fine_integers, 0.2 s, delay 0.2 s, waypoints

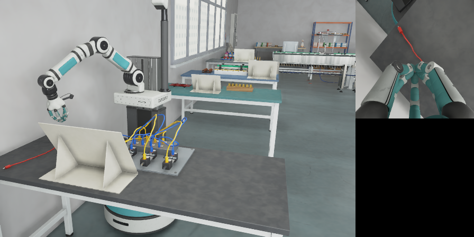R 591 -168 976, -33 1 -95, 95 0 -33, 7, tips 0 -12 145, 11 -4 145, 6 9 146, -7 9 145, -10 -3 145. Base. Camera 1844 1185 1499, -87 -41 -29, -43 90 1
59071,-16805,97637,-20392,-20398,3349,705,0,-1201,14548,1056,-369,14516,637,883,14552,-681,947,14530,-1012,-343,14541,0,0,0

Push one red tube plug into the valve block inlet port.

58191,-17134,96392,-20387,-20468,3399,0,0,-938,14386,770,-255,14347,451,616,14388,-490,679,14340,-821,-301,14452,10,-65,-1
